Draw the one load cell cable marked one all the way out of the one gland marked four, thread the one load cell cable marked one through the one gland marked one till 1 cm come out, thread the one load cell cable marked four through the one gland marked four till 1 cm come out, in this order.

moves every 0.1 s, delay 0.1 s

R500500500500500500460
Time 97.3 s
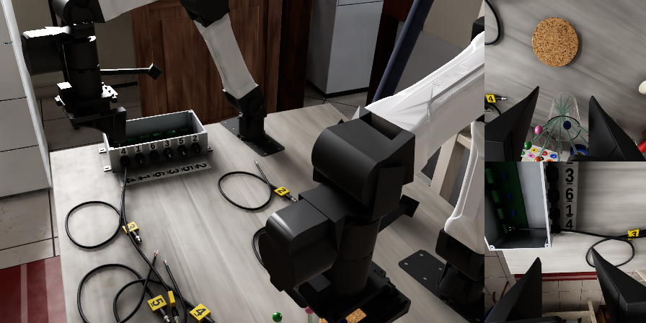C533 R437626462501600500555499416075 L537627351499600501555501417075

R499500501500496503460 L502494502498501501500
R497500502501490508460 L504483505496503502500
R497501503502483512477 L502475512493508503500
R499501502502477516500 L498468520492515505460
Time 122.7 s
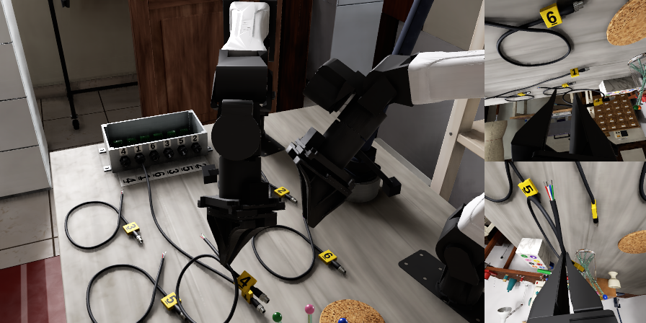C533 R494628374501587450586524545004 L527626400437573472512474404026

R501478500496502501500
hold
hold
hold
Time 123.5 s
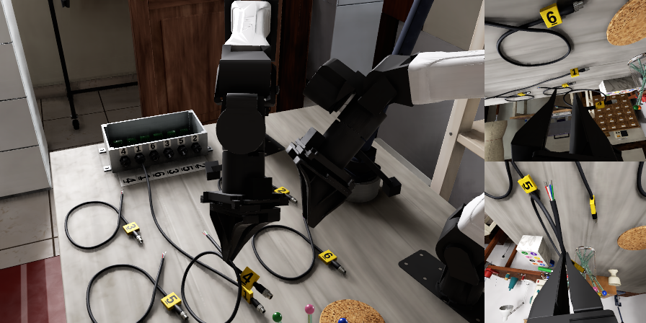C533 R495626374501586449586525544004 L527627400437573472512474404026

hold
hold
R491486505497501504500
R482490512497501506500
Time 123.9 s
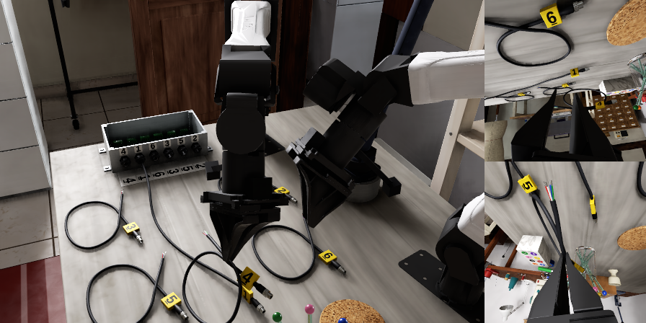C533 R495626374501586449586525544004 L527627400437573472512474404026

R472492524498502509500
R463493537500502511500 L504501496
R453490547500503513500
R446488552499504514500
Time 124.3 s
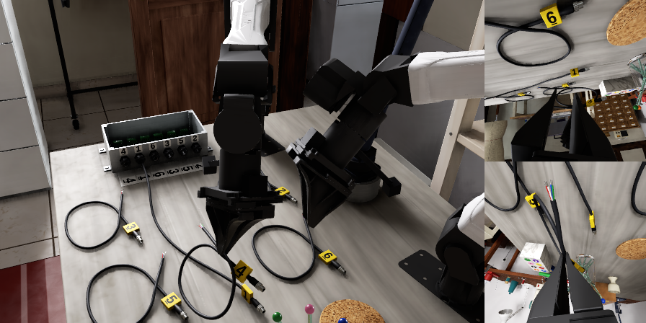C533 R491629381496588453586527544004 L527627400437573472512474404026

R445486556499504515500
R446487557499504516500
R447489557499504516500
R447491556500503516500
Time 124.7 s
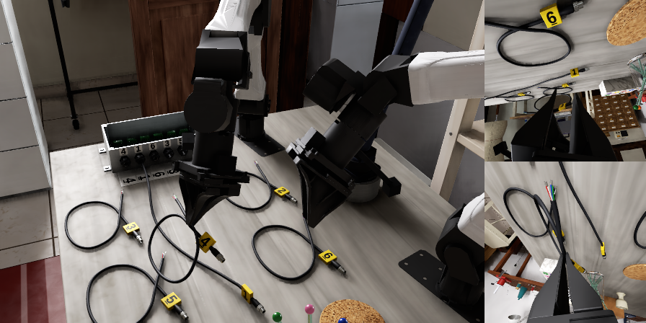C533 R477628397486589457585534541004 L527627400437573472512474404026

R446493556501503516500
R445494556501503516500
R445494556501503516500
R447495556501504516500
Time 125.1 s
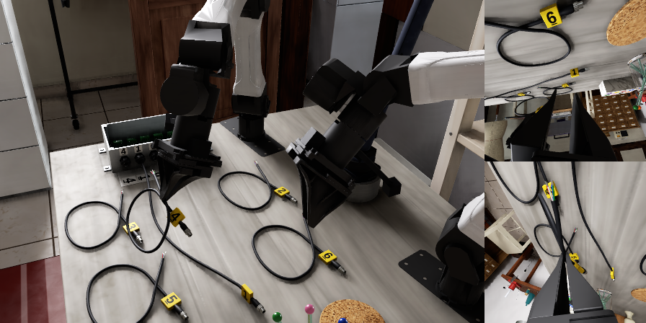C533 R464629414475589461583541539004 L527627400437573472512474404026

R451498553500504515500
R457502547499503513500
R466509537498502510500
R475517528
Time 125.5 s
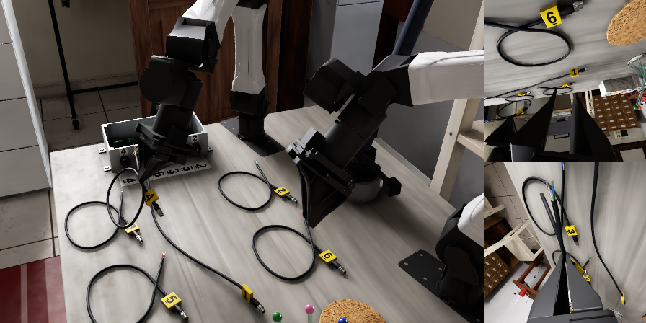C533 R452631430465587465581547536004 L527627400437573472512474404026

R483530519499499504500
R488542515500499502500
R492543512500498501500
R494541510500499500500
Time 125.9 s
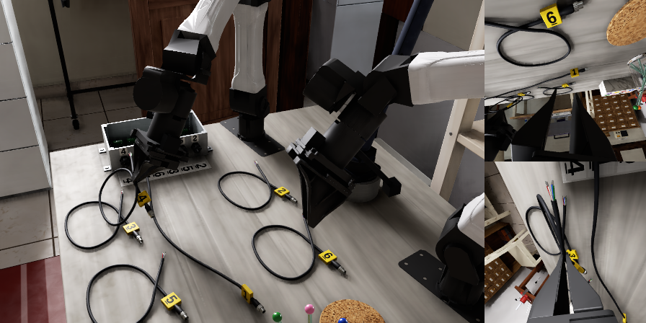C533 R448640438462587468580548536004 L527627400437573472512474404026

R496535507
R497528504
R497519501
R498513499
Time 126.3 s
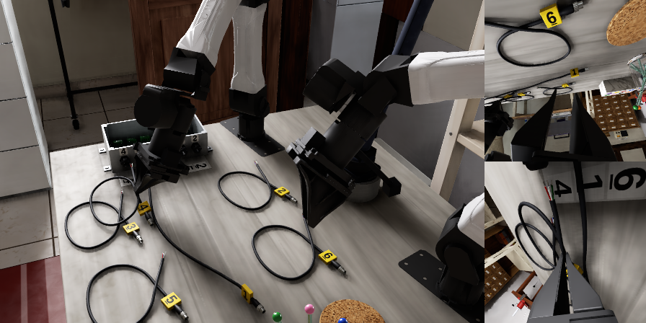C533 R448648441462587469580547536004 L527627400437573472512474404026

R498510499499499500500
hold
hold
hold
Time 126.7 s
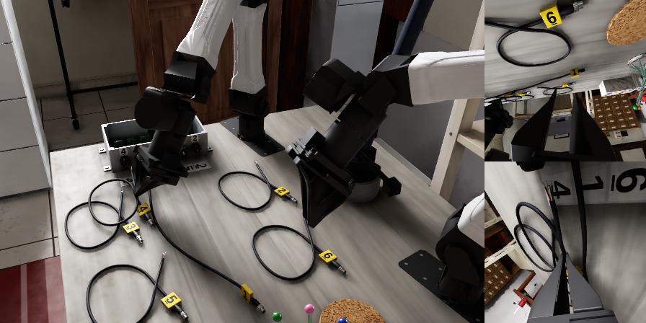C533 R447650441462587468580549536004 L527627400437573472512474404026

hold
hold
R497504501501498500500
R495502502502497501500
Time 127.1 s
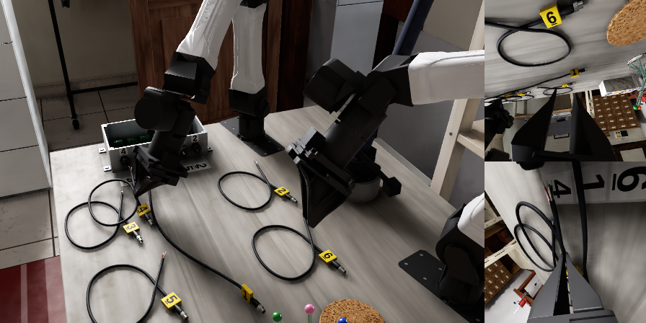C533 R447650441462587468580549536004 L527627400437573472512474404026

R493501503
R492501504
hold
R496502502501499501500
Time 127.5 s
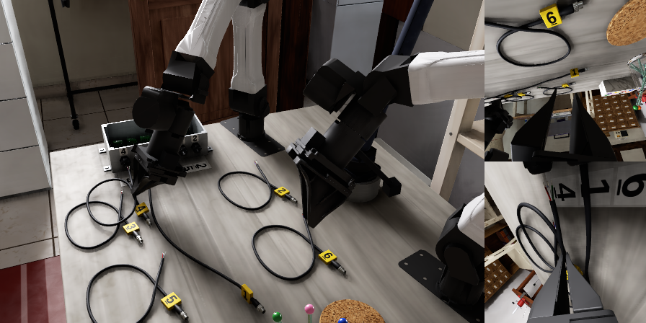C533 R446649441461587468579549537004 L527627400437573472512474404026

hold
hold
hold
R496502503500502501500
R495501505500504501500
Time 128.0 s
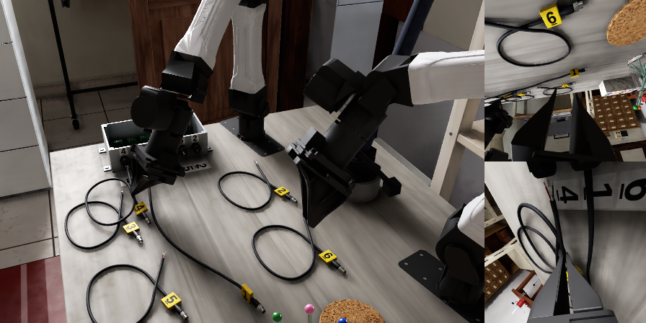C533 R445649442461587468579549538004 L527627400437573472512474404026

R493501506500505502500
R493501507
R492501508500506502500
R492501508
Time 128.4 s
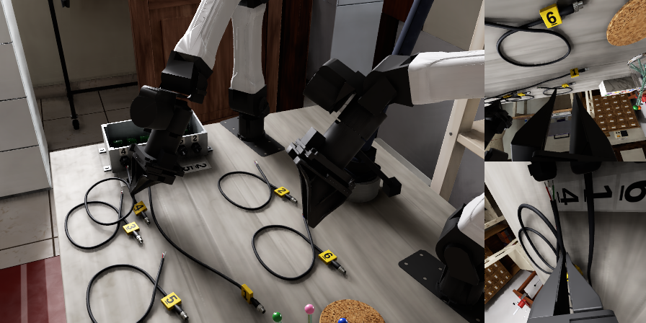C533 R445649442460586469579549536004 L527627400437573472512474404026

hold
R495502507501504501500
R496502505
hold
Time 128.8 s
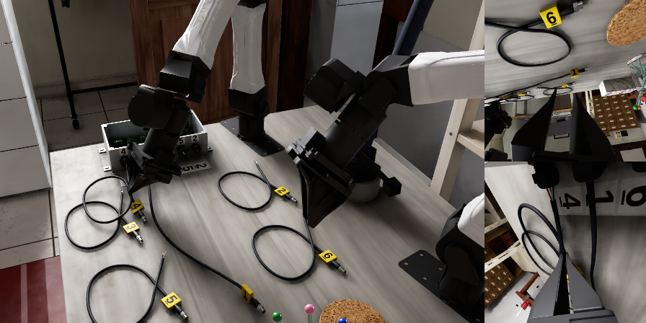C533 R444649443459586470580550534004 L527627400437573472512474404026

R497501504500502501500
R499496502498498501500
R501491501495495501500
R501490503494493501500
R502488505493491501500
R500489508
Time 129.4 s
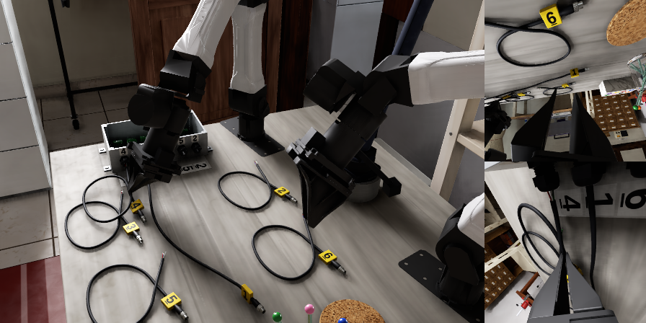C533 R444649444460586468579550535004 L527627400437573472512474404026

R498492511495493501500
R496495515
R494496519499496501500
R492498523502498502500
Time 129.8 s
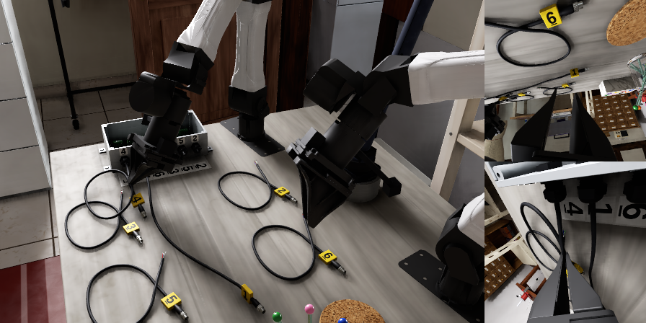C533 R444647447461585463578551536004 L527627400437573472512474404026

R492499526504500503500
R493501527506501503500
R494502527506502502500
R493502526506502502500
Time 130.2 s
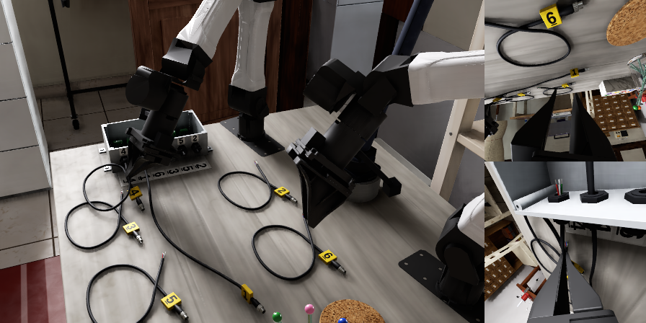C533 R441647452460585464577552537004 L527627400437573472512474404026

R493500524506503502500
R494500521
R496499518
R497499515504502502500
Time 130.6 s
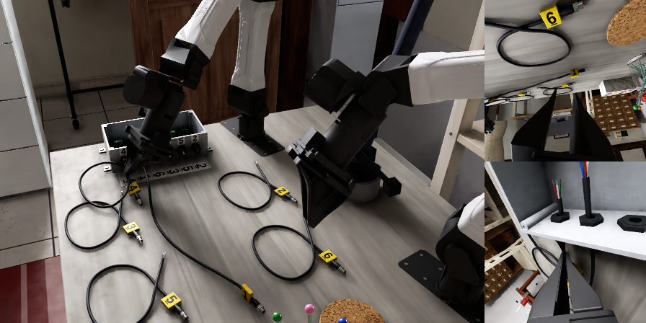C533 R440648456460585467578551537004 L527627400437573472512474404026

hold
hold
hold
R499498511503502502516
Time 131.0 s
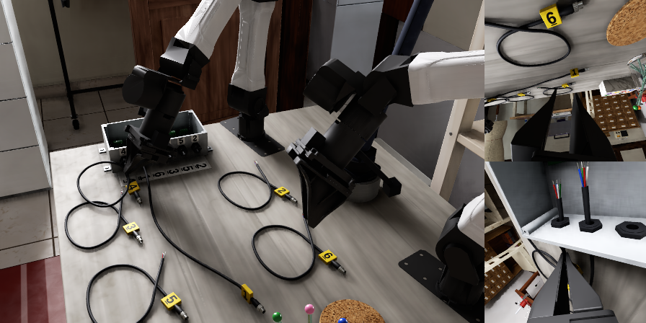C533 R439648457460586468578551537004 L527627400437573472512474404026

R500496511503502501500
R503487510502503501500
R508477508500504501500
R514464505499504501500
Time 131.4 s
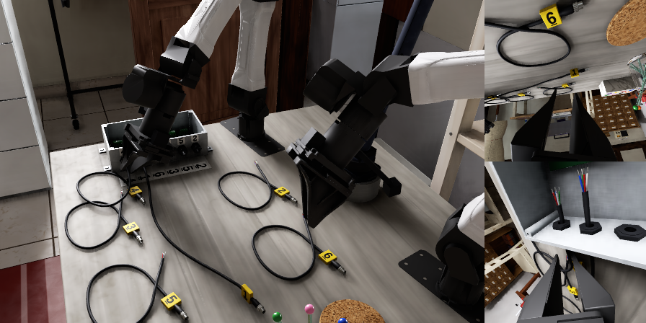C533 R439647458459586470578551537020 L527627400437573472512474404026

R519453500498504502500
R522450489497503502500
R524455482498501502500
R524473483501500499500
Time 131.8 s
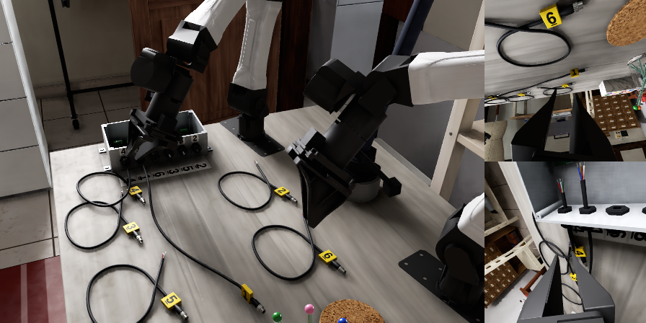C533 R444637457457584467577553535020 L527627400437573472512474404026

R521490488505500497500
R516499494
R510502498
hold
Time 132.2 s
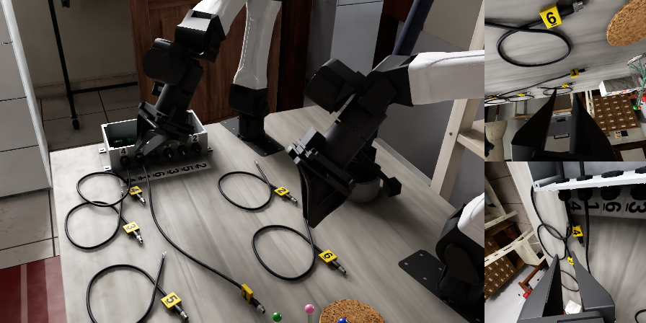C533 R449633452459585467577552537020 L527627400437573472512474404026

hold
hold
hold
hold
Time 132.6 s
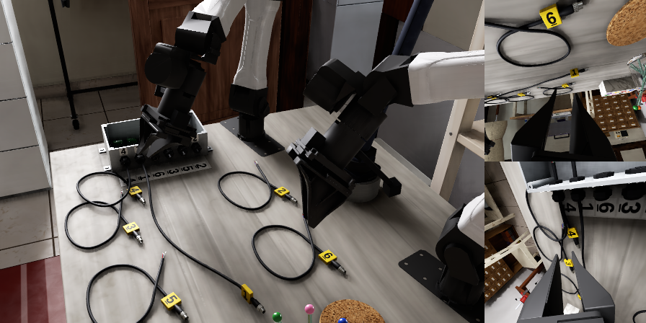C533 R450634453459586469578550538020 L527627400437573472512474404026

hold
hold
hold
hold
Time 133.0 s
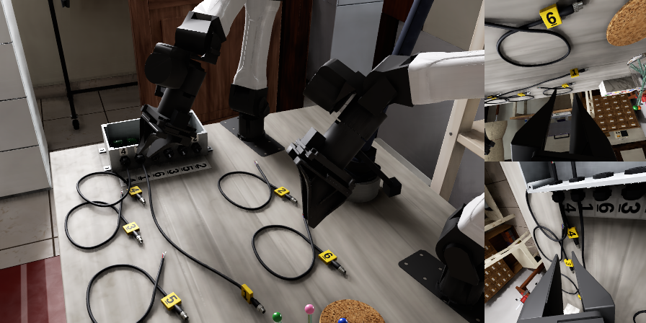C533 R450634453459586469578550538020 L527627400437573472512474404026

hold
hold
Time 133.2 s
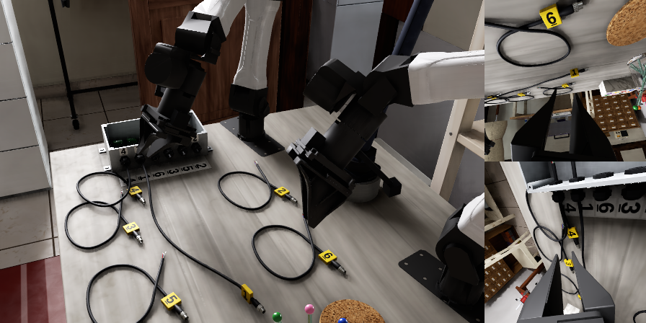C533 R450634453459586469578550538020 L527627400437573472512474404026

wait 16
R499497498
done
